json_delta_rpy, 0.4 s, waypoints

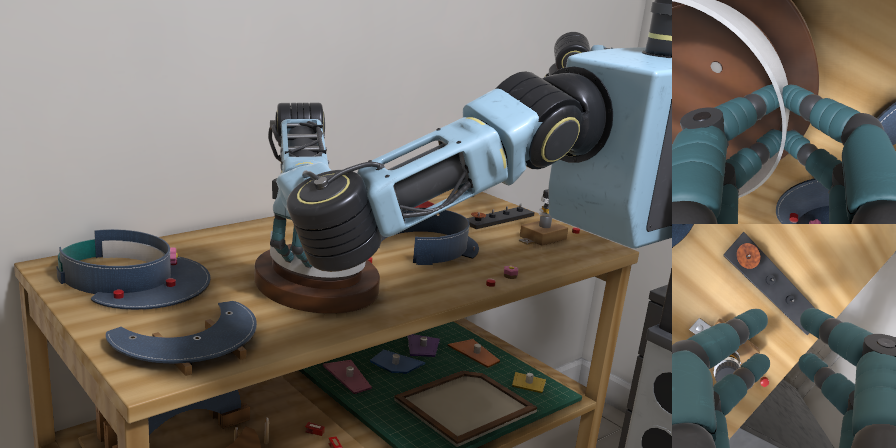R 492 -268 976, 38 -3 -93, 67 -69 29, 21, tips 19 -19 131, 19 19 131, -19 19 131, -19 -19 131. L 418 335 882, 6 -8 -99, -40 91 -10, 0, tips 19 4 129, 19 -7 131, -19 -6 131, -19 5 130. Base. Camera -548 987 1365, 75 -56 -34, -58 -81 5

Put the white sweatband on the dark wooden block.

{"right": {"position": {"x": 0.5, "y": -0.1, "z": -0.3}, "rotation": {"roll": 0.1, "pitch": -0.1, "yaw": 0.0}, "thumb": {"thumb_x": 0.0, "thumb_y": -0.7, "thumb_z": 0.1}, "index": {"index_x": 0.0, "index_y": -0.2, "index_z": 0.4}, "middle": {"middle_x": 0.0, "middle_y": -0.2, "middle_z": 0.4}, "ring": {"ring_x": 0.0, "ring_y": 0.2, "ring_z": 0.4}}, "left": {"position": {"x": 0.4, "y": -0.3, "z": -18.6}, "rotation": {"roll": 0.2, "pitch": -0.5, "yaw": -0.1}, "grip": 0.01, "thumb": {"thumb_x": -2.0, "thumb_y": -22.0, "thumb_z": -14.0}, "index": {"index_x": 1.0, "index_y": 40.0, "index_z": -37.0}, "middle": {"middle_x": 1.0, "middle_y": 39.0, "middle_z": -36.0}, "ring": {"ring_x": 1.0, "ring_y": -36.0, "ring_z": -30.0}}, "base": {"forward": -0.1, "left": -0.1, "turn_left": 0.0}}
